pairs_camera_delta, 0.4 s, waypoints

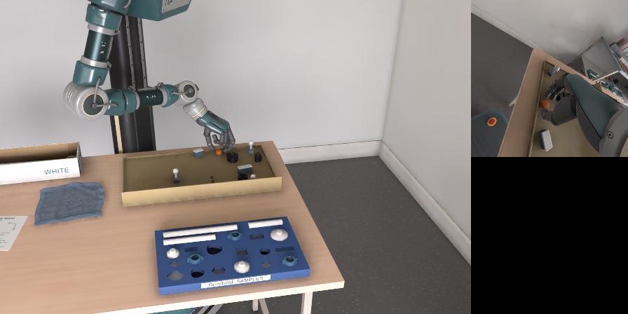R -56 -31 1743, 1 87 50, 100 3 -7, 27, tips 15 27 124, 23 68 125, 6 69 125, -10 40 65, -21 39 59. Base. Camera 1600, 0 -87 -49

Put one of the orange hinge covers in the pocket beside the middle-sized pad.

position x=+0 y=+5 z=+4 grip=-2 thumb thumb_x=+0 thumb_y=+0 thumb_z=+0 index index_x=+0 index_y=-2 index_z=+0 middle middle_x=+0 middle_y=-2 middle_z=+0 ring ring_x=-1 ring_y=+0 ring_z=+0 little little_x=+0 little_y=+0 little_z=+0 | base forward=+0 left=+0 turn_left=+0.0
